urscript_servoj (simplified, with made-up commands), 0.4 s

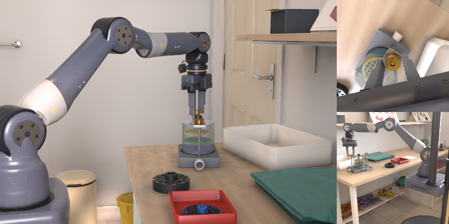R joints -30 57 31 0 91 -97, 607 313 150, 1 0 -100, 80 59 1, 37. Torso joints 419. Camera 162 -1097 391, 24 96 -16, 97 -24 0
servoj([-0.5189, 0.9990, 0.5479, -0.0018, 1.5850, -1.6872])
rq_move(170)
set_torso([0.419])

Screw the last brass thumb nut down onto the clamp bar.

servoj([-0.5197, 1.0015, 0.5425, -0.0050, 1.5879, -2.4132])
rq_move(205)
